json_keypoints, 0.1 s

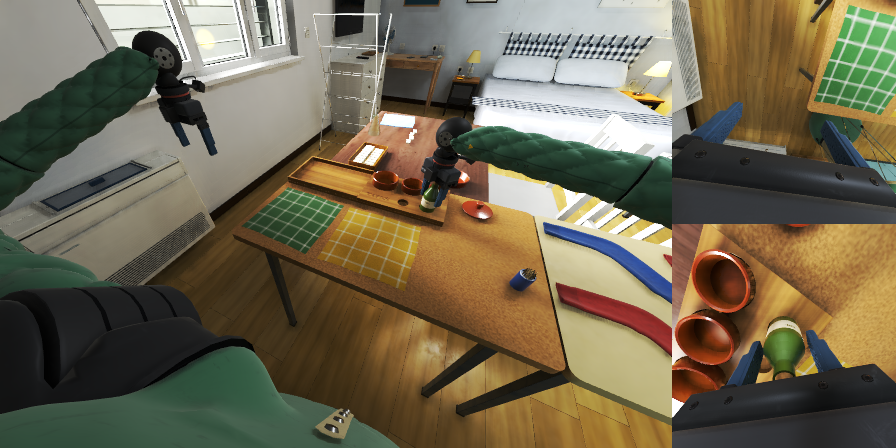R 813 57 70, 0 0 -100, -64 -77 0, 61. L 487 693 239, 0 0 -100, 0 -100 0, 110. Base. Camera 133 46 524, 63 35 -69, 48 -88 0
{"right": {"points": [813.0, 57.1, 190.2, 838.6, 87.9, 70.1, 786.9, 26.0, 70.4]}, "left": {"points": [486.9, 693.6, 359.5, 486.7, 628.5, 239.5, 486.7, 758.5, 239.4]}, "base": [0.0, 0.0, 0.000]}

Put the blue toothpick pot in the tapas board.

{"right": {"points": [814.0, 56.6, 195.5, 839.4, 87.5, 75.4, 787.7, 25.6, 75.6]}, "left": {"points": [486.9, 693.4, 359.6, 486.7, 628.5, 239.5, 486.7, 758.5, 239.6]}, "base": [0.0, 0.1, 0.000]}
